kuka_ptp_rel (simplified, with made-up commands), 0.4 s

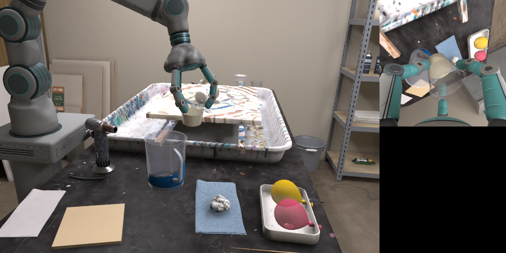R joints -7 -1 21 93 -19 56 66, 600 -73 237, 24 -24 -94, 60 -73 34, 70, tips 0 -44 179, 39 22 179, -40 23 179. Camera 732 -948 486, -15 93 -33, 99 16 1

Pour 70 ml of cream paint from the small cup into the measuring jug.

PTP_REL {A1 0.07, A2 -4.31, A3 0.01, A4 3.85, A5 2.83, A6 6.27, A7 11.56}
GRIP(55.2)
